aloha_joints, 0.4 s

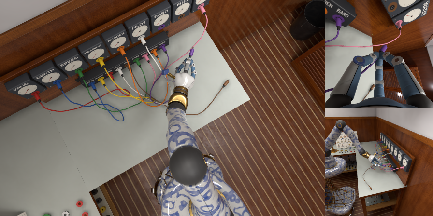R joints -6 35 -18 120 43 -45 50, 618 -230 1026, 68 -66 -32, -49 -73 48, 0, tips 0 -7 148, 4 3 147, -7 5 148. Torso joints 561. Base. Camera 342 50 2018, 16 -9 -98, -50 -87 0
[-0.103, 0.617, -0.315, 2.095, 0.751, -0.786, 0.865, 0.00, 0.000, -0.007, 0.148, 0.004, 0.003, 0.147, -0.007, 0.005, 0.148, 0.561, 0.000, 0.000, 0.000]

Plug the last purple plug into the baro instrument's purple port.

[0.068, 0.526, -0.234, 2.064, 0.224, -0.666, 1.030, 0.00, 0.000, 0.003, 0.144, -0.005, -0.003, 0.142, 0.004, -0.002, 0.142, 0.561, 0.000, 0.000, 0.000]
